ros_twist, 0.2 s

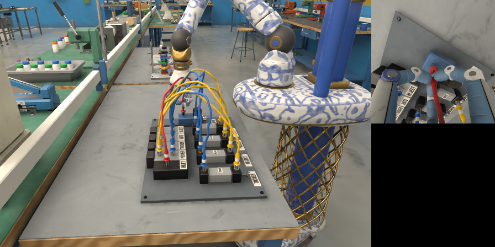R 441 60 895, -1 1 -100, -100 1 1, 8, tips 0 -11 129, 12 4 131, -12 4 131. Base. Camera 479 1047 1309, -5 -89 -45, -100 5 -1

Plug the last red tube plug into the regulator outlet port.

twist: {linear: {x: 0.002, y: 0.001, z: -0.009}, angular: {x: 0.00, y: -0.02, z: 0.00}}
gripper: {position: 0.000}
thumb: {thumb_x: 0.000, thumb_y: 0.007, thumb_z: -0.003}
index: {index_x: -0.010, index_y: -0.005, index_z: -0.008}
middle: {middle_x: 0.010, middle_y: -0.005, middle_z: -0.008}
cmd_vel: {linear: {x: 0.000, y: 0.000}, angular: {z: 0.00}}
